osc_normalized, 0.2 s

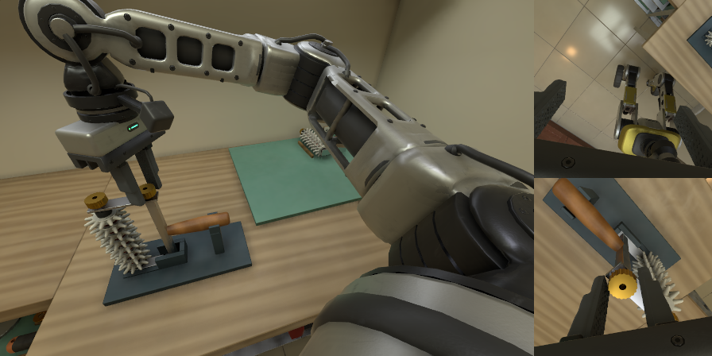R 419 -113 1056, 0 0 -100, -52 86 0, 31. L 365 233 1301, 0 0 -100, 0 -100 0, 110. Base. Head -46 37. Camera 101 -62 1271, 56 -57 -60, -72 -70 0

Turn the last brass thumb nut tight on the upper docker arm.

[0.000, 0.000, 0.000, 0.000, 0.000, 0.000, 0.60, 0.000, 0.000, 0.000, 0.000, 0.000, 0.000, -1.00, 0.000, 0.000, 0.000, 0.000, 0.000]
